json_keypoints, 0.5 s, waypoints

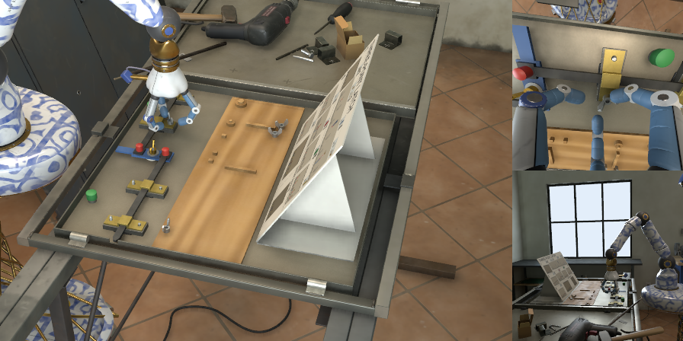R 419 145 930, 0 0 -100, 40 92 0, 41, tips 0 -28 132, 25 13 133, -25 14 133. Base. Camera 1014 -1362 2024, -20 77 -61, 97 26 1
{"arm": {"points": [419.2, 145.3, 1050.4, 406.9, 117.1, 930.4, 431.4, 172.8, 930.3], "thumb": [0.0, -28.0, 132.3], "index": [25.5, 13.2, 132.9], "middle": [-24.6, 14.4, 132.8]}, "base": [0.0, 0.0, 0.000]}

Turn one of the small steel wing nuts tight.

{"arm": {"points": [404.8, 170.9, 1049.9, 393.0, 142.9, 930.0, 417.2, 197.7, 929.8], "thumb": [0.0, -27.9, 132.6], "index": [23.6, 13.6, 133.0], "middle": [-24.5, 13.4, 132.8]}, "base": [0.1, 0.0, 0.000]}
